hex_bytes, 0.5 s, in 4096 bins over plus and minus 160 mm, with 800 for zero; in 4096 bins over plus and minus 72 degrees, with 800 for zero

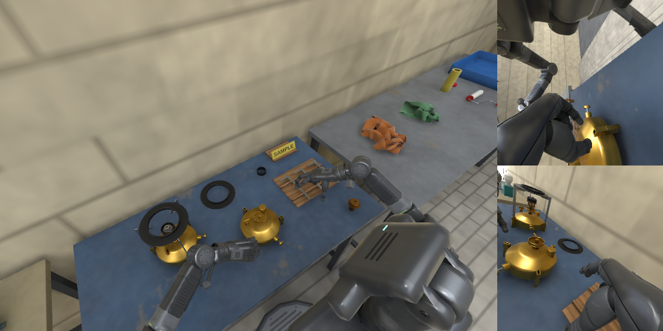R 213 800 570, -33 93 -15, -86 -23 46, 96, tips 15 -12 123, 23 105 125, 7 106 125, -10 41 65, -21 39 59. L -36 842 362, 25 71 66, -95 6 29, 15, tips 15 -26 125, 15 -68 125, 7 -43 74, -10 -40 66, -22 -39 60. Base. Camera 939, -4 74 67, 100 5 0

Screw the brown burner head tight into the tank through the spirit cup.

5633307328A170880D0008008008008008008008008008008008008008008008007FF7FB7FF800800800D84800800800800800800800800800800800800800800800800800800
